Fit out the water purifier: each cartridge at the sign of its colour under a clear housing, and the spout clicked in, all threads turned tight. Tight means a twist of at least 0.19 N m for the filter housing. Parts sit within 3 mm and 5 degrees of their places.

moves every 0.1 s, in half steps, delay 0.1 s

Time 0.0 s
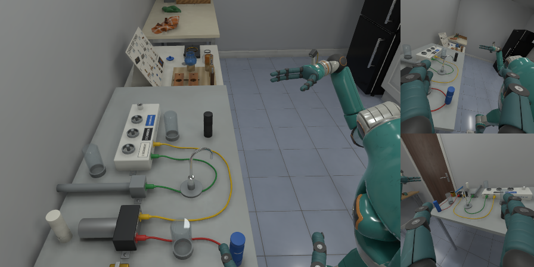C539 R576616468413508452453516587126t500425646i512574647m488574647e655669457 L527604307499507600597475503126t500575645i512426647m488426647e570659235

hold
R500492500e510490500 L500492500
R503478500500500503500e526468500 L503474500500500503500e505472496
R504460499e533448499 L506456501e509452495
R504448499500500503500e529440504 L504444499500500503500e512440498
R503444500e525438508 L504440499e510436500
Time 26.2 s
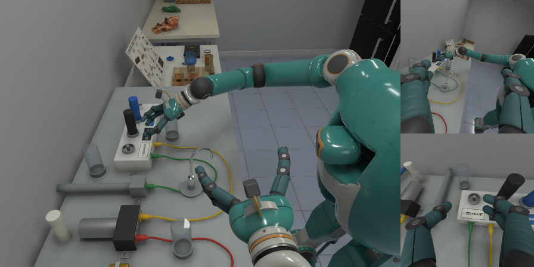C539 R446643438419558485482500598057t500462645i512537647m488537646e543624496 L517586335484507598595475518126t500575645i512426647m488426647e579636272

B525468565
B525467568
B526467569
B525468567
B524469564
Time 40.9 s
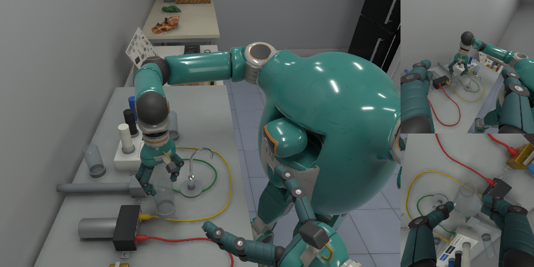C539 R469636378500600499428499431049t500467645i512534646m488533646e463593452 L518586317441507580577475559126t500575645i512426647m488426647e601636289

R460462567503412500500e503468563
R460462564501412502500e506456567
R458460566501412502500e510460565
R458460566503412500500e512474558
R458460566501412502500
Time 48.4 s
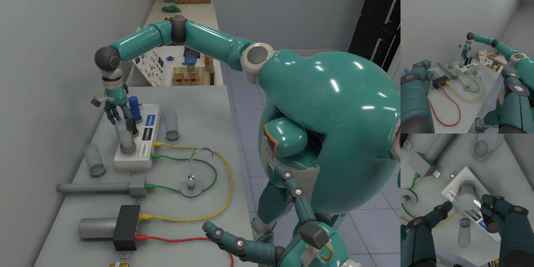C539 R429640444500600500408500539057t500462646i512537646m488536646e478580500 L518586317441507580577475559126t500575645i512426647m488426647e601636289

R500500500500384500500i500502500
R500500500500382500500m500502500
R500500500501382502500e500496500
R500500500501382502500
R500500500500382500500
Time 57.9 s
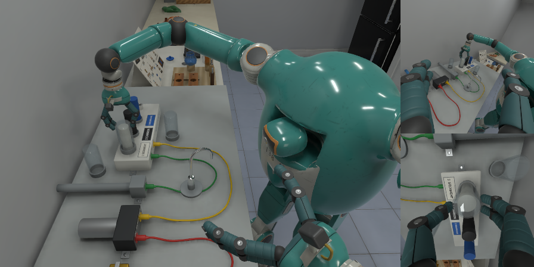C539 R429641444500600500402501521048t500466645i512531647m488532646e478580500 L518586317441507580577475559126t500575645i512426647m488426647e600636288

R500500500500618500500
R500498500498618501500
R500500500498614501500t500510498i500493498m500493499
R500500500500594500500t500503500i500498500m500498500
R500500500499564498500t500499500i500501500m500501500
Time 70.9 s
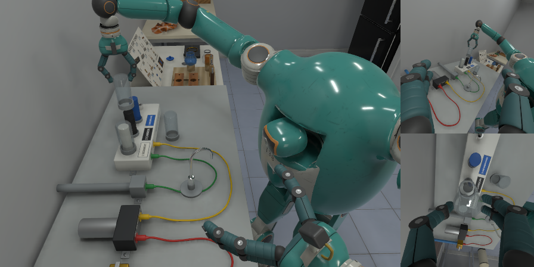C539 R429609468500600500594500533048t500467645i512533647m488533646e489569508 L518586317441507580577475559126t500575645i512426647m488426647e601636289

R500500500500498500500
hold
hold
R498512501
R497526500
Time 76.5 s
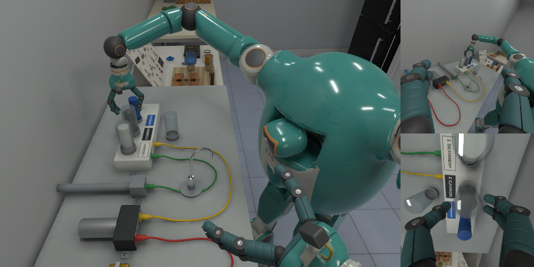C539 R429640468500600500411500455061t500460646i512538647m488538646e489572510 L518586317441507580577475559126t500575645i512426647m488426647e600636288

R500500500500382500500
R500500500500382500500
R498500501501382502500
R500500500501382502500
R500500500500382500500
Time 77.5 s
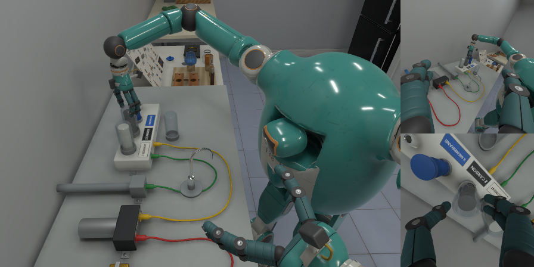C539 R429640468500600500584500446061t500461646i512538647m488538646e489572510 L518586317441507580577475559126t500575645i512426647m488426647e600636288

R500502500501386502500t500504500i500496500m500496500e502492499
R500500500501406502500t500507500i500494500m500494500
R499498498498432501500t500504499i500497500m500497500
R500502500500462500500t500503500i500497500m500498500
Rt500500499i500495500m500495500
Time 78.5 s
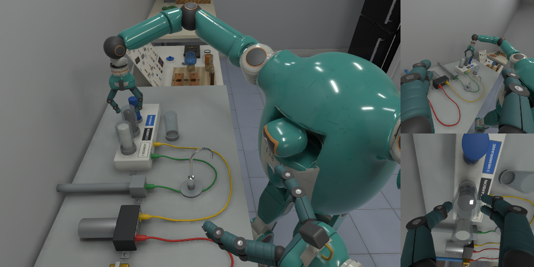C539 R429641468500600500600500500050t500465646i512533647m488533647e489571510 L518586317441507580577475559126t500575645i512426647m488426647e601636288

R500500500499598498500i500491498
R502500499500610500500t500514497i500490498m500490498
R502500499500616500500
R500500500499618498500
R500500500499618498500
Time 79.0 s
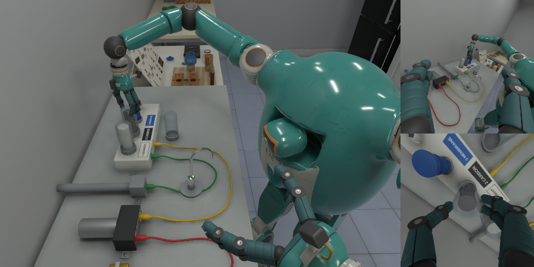C539 R429641468500600499559500419049t500466645i512532646m488532646e489572510 L518586317441507580577475559126t500575645i512426647m488426647e600636288

R502500499499618498500
R502500499499618498500
R500500500499618498500
R500500500499618498500
R500500500499618498500
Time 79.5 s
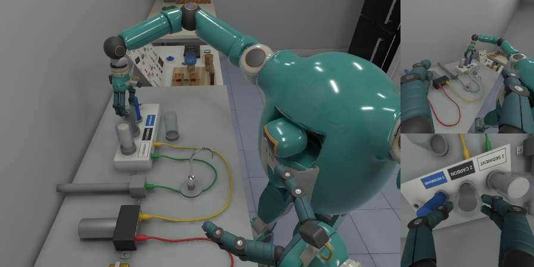C539 R429641468500600499444500417049t500466645i512532646m488532646e489572510 L518586317441507580577475559126t500575645i512426647m488426647e601636288

R500500500499618498500
R500500500500620500500
R500500500500618500500
R500500500499618498500
R500500500499618498500
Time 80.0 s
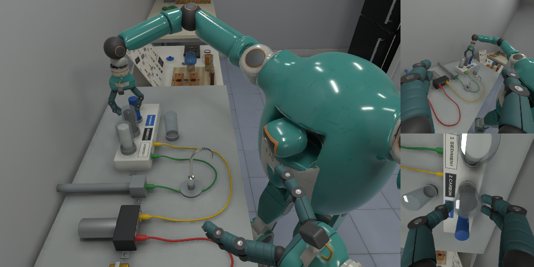C539 R429641468500600499400500502049t500466645i512532646m488532646e489572510 L518586317441507580577475559126t500575645i512426647m488426647e601636288

R500500500500618500500
R500500500500618500500
R500500500499618498500
R500500500499618498500
R500500500500614500500t500510498i500492499m500492499
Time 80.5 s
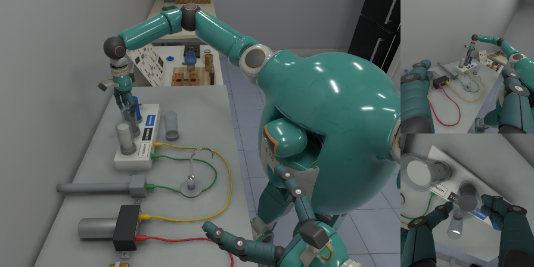C539 R429641468500600499457501590049t500466645i512532646m488532646e489572510 L518586317441507580577475559126t500575645i512426647m488426647e601636288

R500500500500594500500t500503500i500497500m500497500
R501500502500562500500t500499500i500501500m500501500
R501500502500500500500t500498500i500502500m500502500
R500500500500442500500t500497500i500504500m500504500
R500500500500406500500t500497500i500504500m500504500
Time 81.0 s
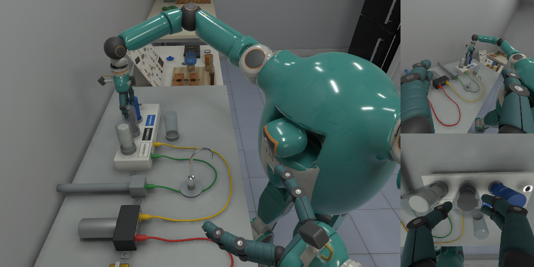C539 R429641468500600500482500598054t500463645i512534647m488534647e489572510 L518586317441507580577475559126t500575645i512426647m488426647e601636288

R500500500500388500500e502492499
R500500500500382500500m500503500
R499498498501382502500t500499500i500502500
R500502500501382502500
R500500500500382500500
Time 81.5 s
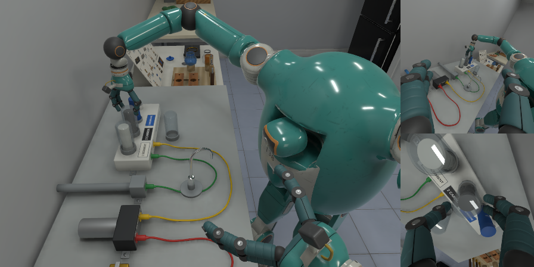C539 R429641468500600500405500530060t500461646i512538647m488538647e489571510 L518586317441507580577475559126t500575645i512426647m488426647e601636289

R501500502500382500500
R500500500500382500500
R500500500501382502500
R500500500500382503500
R500498500498382501500
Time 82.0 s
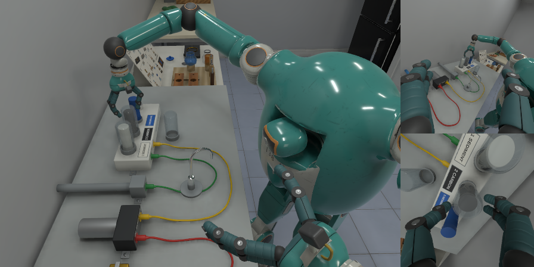C539 R429641468500600499431499428060t500461646i512538647m488538647e489572510 L518586317441507580577475559126t500575645i512426647m488426647e601636289

R500500500500382500500
R500502500501382502500
R500500500501382502500
R500498500501382502500
R500500500500382500500
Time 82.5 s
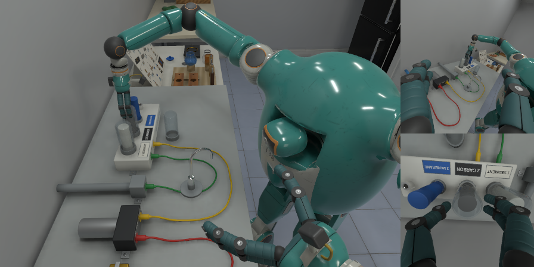C539 R429641468500600499534500406060t500461646i512538647m488538647e489572510 L518586317441507580577475559126t500575645i512426647m488426647e601636289

R500500500500382500500
R500500500501382502500
R500500500501382502500
R500500500501386502500t500504500i500496500m500496500
R500500500500406500500t500507500i500494500m500494500
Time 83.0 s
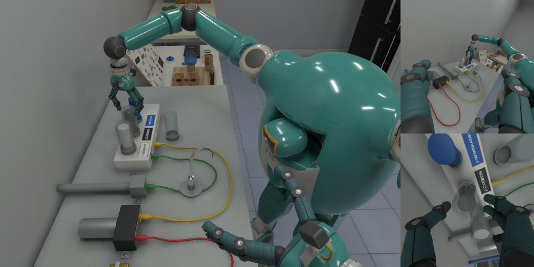C539 R429641468500600500599500487060t500461646i512538647m488538647e489572510 L518586317441507580577475559126t500575645i512426647m488426647e601636289

R500500500500432500500t500504500i500497500m500497500
R500500500500464500500t500508498i500495499m500495499
R502500499500488500500t500512498i500492499m500492499
hold
R502500499t500514498i500491499m500490499
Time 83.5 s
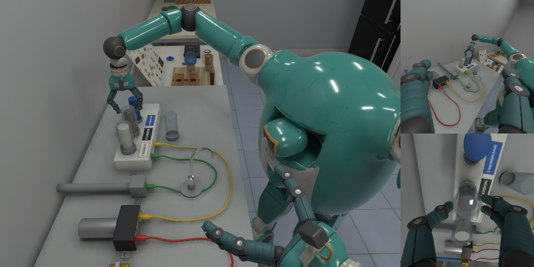C539 R429641468500600500598500520049t500466645i512532646m488533646e489572510 L518586317441507580577475559126t500575645i512426647m488426647e601636289

R502500499500506500500t500514497
R502500499500536500500m500490498
R502500499500572500500
R502500499499600498500
R502500499499612498500
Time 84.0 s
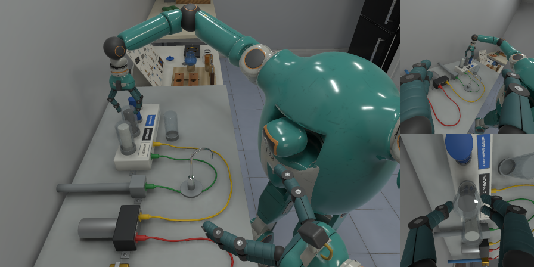C539 R429641468500600500596500473048t500466645i512532646m488532646e489572510 L518586317441507580577475559126t500575645i512426647m488426647e601636289

R502500499500618500500
R502500499500618500500
R500500500499618498500
R500500500499618498500
R499500498499618498500
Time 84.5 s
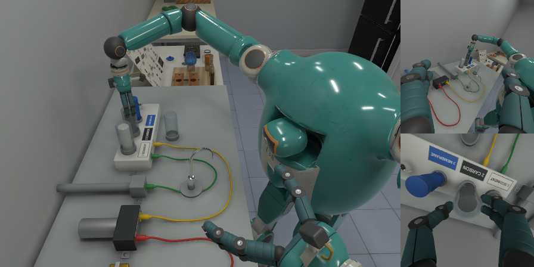C539 R429641468500600500519500402048t500467645i512532646m488532646e489572510 L518586317441507580577475559126t500575645i512426647m488426647e601636289

R499500498500618500500
R499500498500618500500
R500500500499618498500
R498500501499620498500
R498500501500620500500
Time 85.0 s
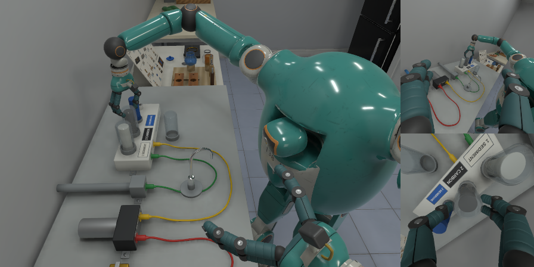C539 R429641468500600499420500439048t500467645i512532646m488532646e489573510 L518586317441507580577475559126t500575645i512426647m488426647e601636289

R498500501500618500500
R498500501499618498500
R498500501499618498500
R498500501500618500500
R500500503500618500500
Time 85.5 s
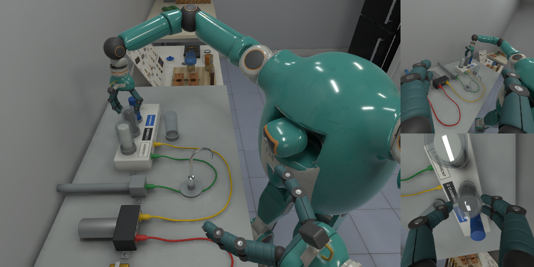C539 R429641468500600499410500544048t500467645i512532646m488532646e489573510 L518586317441507580577475559126t500575645i512426647m488426647e601636289

R500500503499618498500
R501500502500618497500
R501500502500614497500t500510498i500493499m500493499
R501500502500594500500t500503500i500498500m500497500
R501500502500562500500t500499500i500501500m500501500
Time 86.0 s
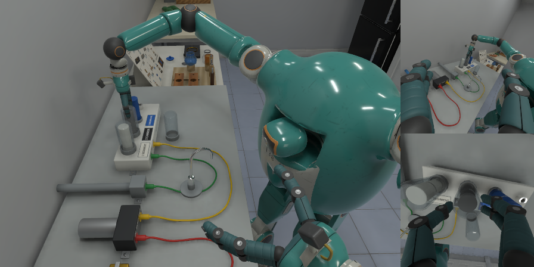C539 R429641468500600500492500600049t500466646i512532647m488533646e489573510 L518586317441507580577475559126t500575645i512426647m488426647e601636289

R501500502500500500500t500498500i500502500m500502500
R503500500500442500500t500497500i500504500m500504500
R500500500500406500500t500497500i500505500m500505500e500492497
R500500500500388500500t500497500
R499500498500382500500i500503500
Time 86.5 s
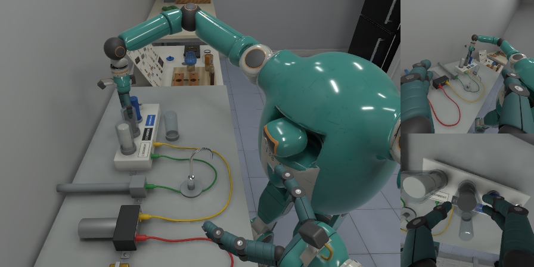C539 R429641468500600499444501583058t500462646i512537647m488537647e489572510 L518586317441507580577475559126t500575645i512426647m488426647e600636288

R501500502501382502500
R500500500500382503500
R500500500500382500500
R500500500500382500500
R500500500500382500500
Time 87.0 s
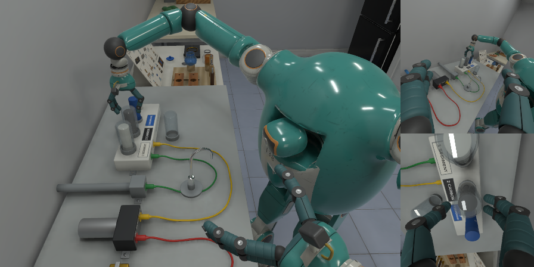C539 R429641468500600499401500486060t500460646i512538647m488538646e489572510 L518586317441507580577475559126t500575645i512426647m488426647e600636288

R500500500501382502500
R500500500501382502500
R500500500500382500500
R500500500500382500500
R499500498500382500500
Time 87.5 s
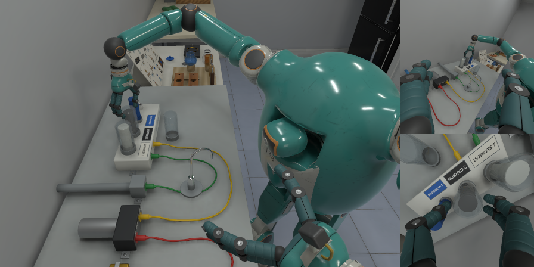C539 R429641468500600500469500405060t500460646i512538647m488538646e489573510 L518586317441507580577475559126t500575645i512426647m488426647e600636288

R500500500501382502500
R500500500500382503500
R500500500498382501500
R500500500500382500500
R500500500501382502500
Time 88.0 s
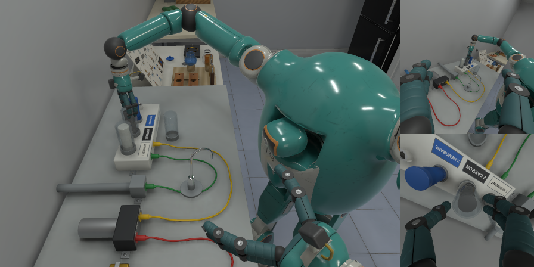C539 R429641468500600499571499430060t500460646i512538647m488538646e489573510 L518586317441507580577475559126t500575645i512426647m488426647e600636288

R500500500501382502500
R500500500501386502500t500504500i500496500m500496500
R500500500500406500500t500510500i500495500m500490500
R500500500500432500500t500505500i500495500m500495500
R500500500500462500500t500501500i500495500m500495500
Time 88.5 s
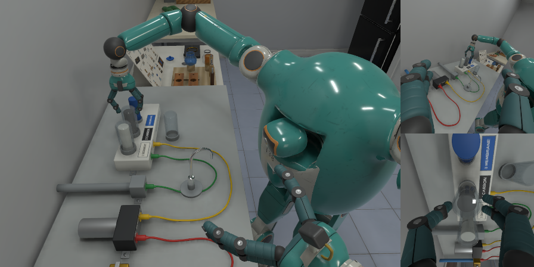C539 R429641468500600499599500515051t500465646i512534647m488533647e489573510 L518586317441507580577475559126t500575645i512426647m488426647e600636288

Ri500495500m500501500
Ri500495500
Rt500506499i500498500m500497500
R500502500500508500500t500512498i500495499m500492499
R500502500500540500500t500516497i500491498m500489498
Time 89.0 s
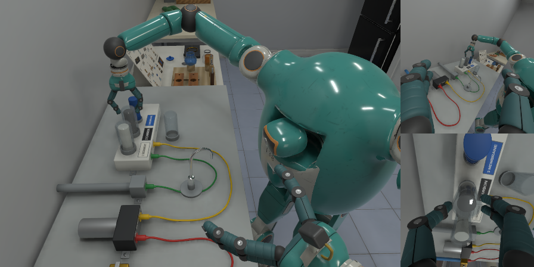C539 R429641468500600499598500518050t500465646i512532647m488533647e489573510 L518586317441507580577475559126t500575645i512426647m488426647e600636288

R502500499500574500500t500514497
R502500499500598500500t500514497i500490498m500489498
R500500500499610498500
R500500500499616498500
R500500500500618500500
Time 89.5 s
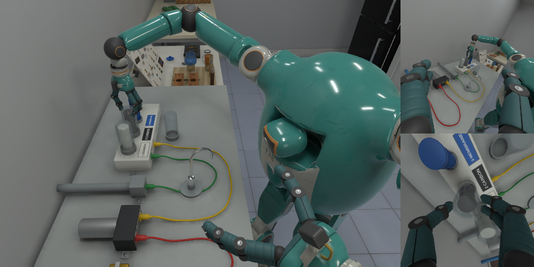C539 R429642468500600499568500426049t500466646i512531647m488532647e489573510 L518586317441507580577475559126t500575645i512426647m488426647e600636288

R500500500500618500500
R500500500499616498500
R500500500499616498500e496494495
R500500500499618498500
R500500500499616498500
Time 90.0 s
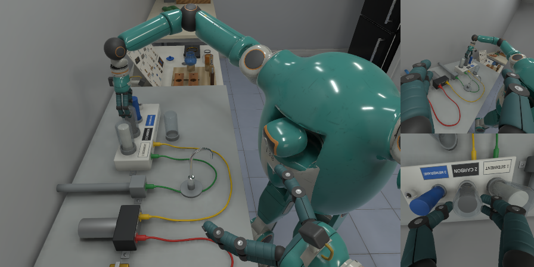C539 R429642468500600499475499403048t500466646i512531647m488532647e489572510 L518586317441507580577475559126t500575645i512426647m488426647e601636289

R500500500499616498500
R500500500500616500500
R500500500500618500500
R498500501499618498500
R498500501499616498500
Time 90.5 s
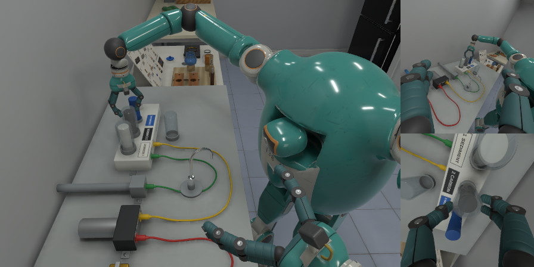C539 R429642468500600500403500478049t500466646i512531647m488532647e489572510 L518586317441507580577475559126t500575645i512426647m488426647e601636289

R500500500500616500500
R501500502500616500500
R501500502499616498500
R501500502499616498500
R501500502499610498500
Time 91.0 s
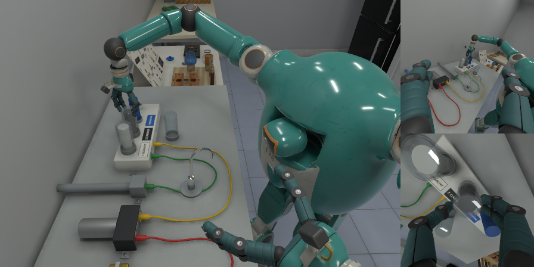C539 R429642468500600499443501582048t500466646i512531647m488532647e489573510 L518586317441507580577475559126t500575645i512426647m488426647e601636289

R501500502500604500500
R501500502502594499500
R500500500499584498500
R500500500499574498500
R498500501500564500500
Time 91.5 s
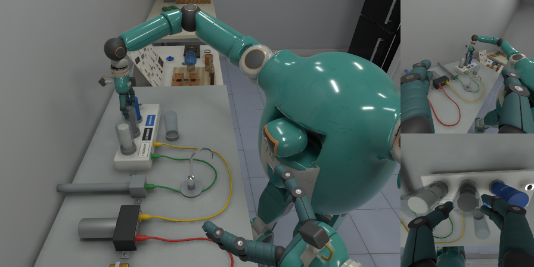C539 R429642468500600499512501599048t500466646i512532647m488532647e489573510 L518586317441507580577475559126t500575645i512426647m488426647e601636289

R498500501500550500500
R500500500500538500500
R500500500500522500500
R497500503500510500500
hold
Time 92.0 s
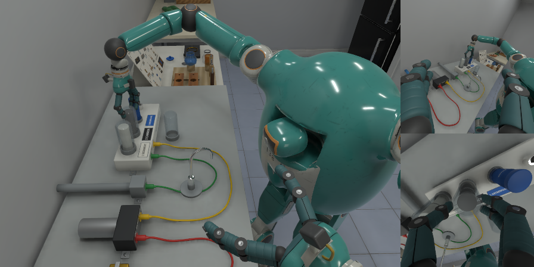C539 R429642468500600500538500592048t500466646i512532647m488531647e489573510 L518586317441507580577475559126t500575645i512426647m488426647e601636289

hold
Rt500511498i500491498m500494499
R497498503t500504500i500497500m500498500
R497496503t500499500i500501500m500501500
R497492503t500498500i500502500m500502500
R498476501t500497500i500504500m500503500
R503458497500494500500t500501500i500501500m500501500
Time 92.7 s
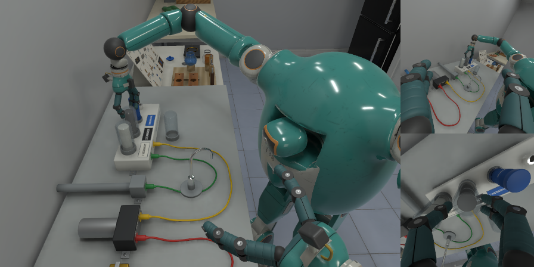C539 R429641468500600500539500592053t500463646i512534647m488533647e489572510 L518586317441507580577475559126t500575645i512426647m488426647e601636289

R518446485500468500500t500496500i500505500m500506500
R533442470500442500500t500492500i500509500m500510500
R540448464501426502500
R543456461500418500500
R546468462500416500500
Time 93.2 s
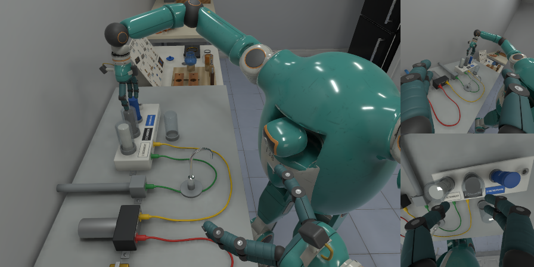C539 R437626461500600500487500599070t500456646i512543647m488543647e492568511 L518586317441507580577475559126t500575645i512426647m488426647e601636289

R548476460500416500500
R548484460500416500500
R545494460500416500500
R545504460500416500500
R545510460500416500500
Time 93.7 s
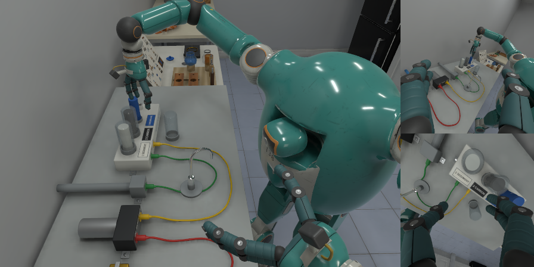C539 R449622451499600500424499565071t500455646i512544647m488543647e492567511 L518586317441507580577475559126t500575645i512426647m488426647e601636289

R546514462500418500500
R548518460500418500500
R548524460502416499500e485508491
R543526461502420499500
R539524465499428498500
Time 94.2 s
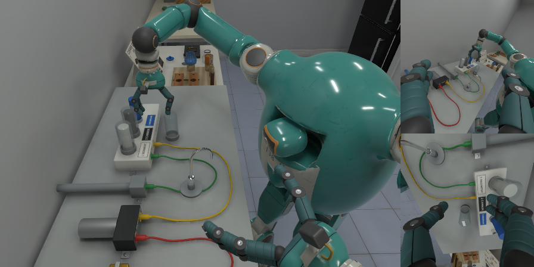C539 R461627440499600501400499492071t500455646i512544647m488543647e488570508 L518586317441507580577475559126t500575645i512426647m488426647e601636289

R532522473499440498500
R523516481500456500500
R517512486500472500500
R509506492500486500500
hold
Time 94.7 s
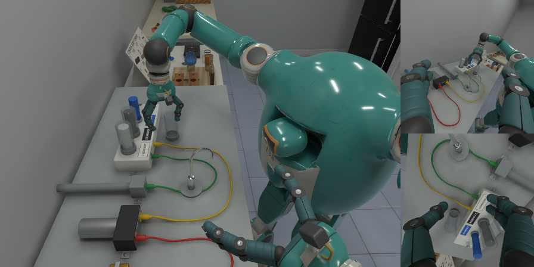C539 R468632434500600500413500451071t500455646i512544647m488543647e485572506 L518586317441507580577475559126t500575645i512426647m488426647e601636289

hold
hold
B498497500
B493491501
R500502503 B489484501
B485478502
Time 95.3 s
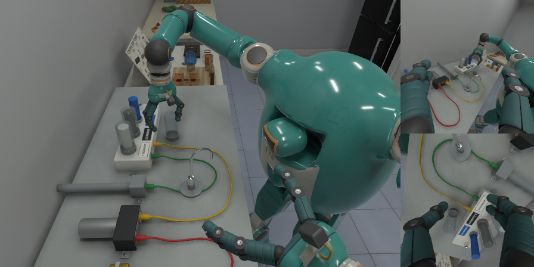C539 R468632436500600501413500450071t500455646i512544647m488543647e485572510 L518587319441506580577475559126t500575645i512426647m488426647e601636293

B481474502
B478470503
B477467503
B476466503
B476466503
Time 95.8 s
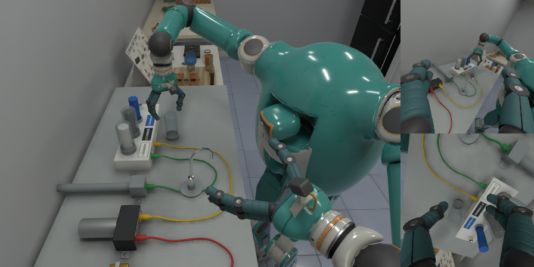C539 R468632455500600500414500449071t500455646i512544647m488543647e484572530 L519586338440507580576475560126t500575645i512426647m488426647e602636314

B477467503
B478469503
B481473502
B484478502
B488483502
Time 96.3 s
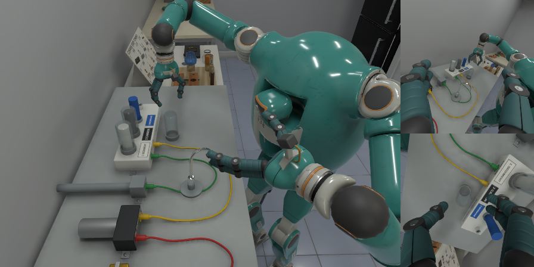C539 R468632475500600500414500448071t500455646i512544647m488543647e483572548 L520586359439507579576475560126t500575645i512426647m488426647e603636333

B492489501
hold
hold
hold
hold
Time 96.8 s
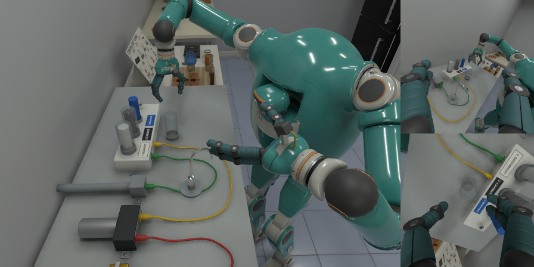C539 R468632479500600500414500448071t500455646i512544647m488543647e483572552 L520586363439507579576475561126t500575645i512426647m488426647e603636337

hold
hold
hold
hold
R498514501500488500500
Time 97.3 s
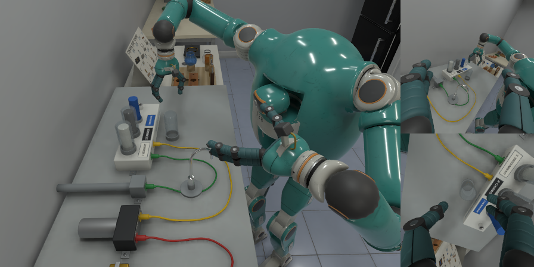C539 R468632479500600500414500448071t500455646i512544647m488543647e483572552 L520586363439507579576475561126t500575645i512426647m488426647e603636337

R497528505500474500500
R495542509500462500500
R493548511500456500500
R495542509500462500500
R498530507500472500500
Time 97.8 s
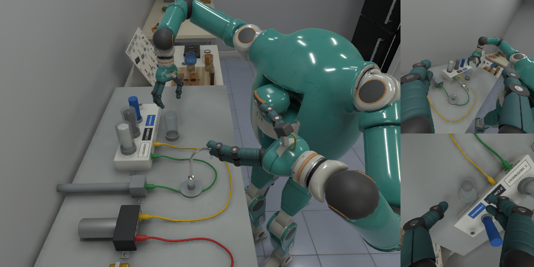C539 R466642481500600500433500425071t500455646i512544647m488543647e483574553 L520586363439507579576475561126t500575645i512426647m488426647e603636337

R500516503500484500500
R498508501500494500500
hold
R500500500
hold
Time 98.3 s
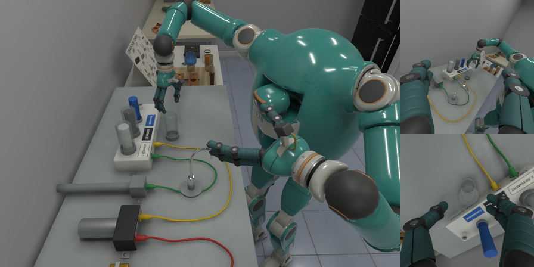C539 R466645481500600500441500419071t500455646i512544647m488543647e483575553 L520586363439507579576475561126t500575645i512426647m488426647e603636337

hold
R499516498
R497532497t500503500i500497500m500497500
R499542498
R499542498t500504500i500495500m500495500
R500532497t500504500i500495500m500495500
